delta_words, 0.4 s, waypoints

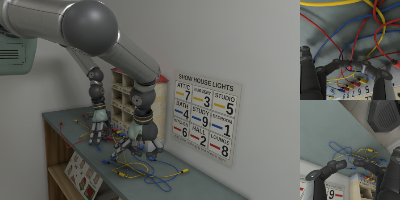R -4 411 833, 4 97 25, -98 0 18, 12, tips 0 -16 129, 23 100 132, 0 14 131, -23 103 129. L -199 528 1263, 22 96 -15, 44 4 90, 1, tips 0 12 129, 23 -94 137, 0 -7 131, -23 -93 137. Base. Camera 542, 1 25 97, 100 -4 0

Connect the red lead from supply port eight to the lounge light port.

R left 1 tipaway 0 open 1t500500500i500504497m500500500r500499501 L left 28 up 6 away 17 close 1t500497499i500499499m500503498r500503501 B500500500
